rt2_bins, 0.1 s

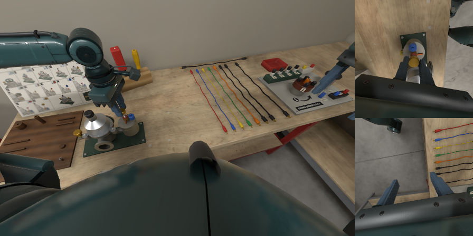R 366 -318 1102, -1 0 -100, 89 45 -1, 75. L 368 248 972, 1 -1 -100, -100 -6 -1, 25. Base. Head 8 53. Camera 103 11 1317, 60 9 -80, 15 -99 0

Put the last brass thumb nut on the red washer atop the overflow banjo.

0 128 128 128 128 128 128 81 128 128 126 128 128 128 252 128 128 128 128 128
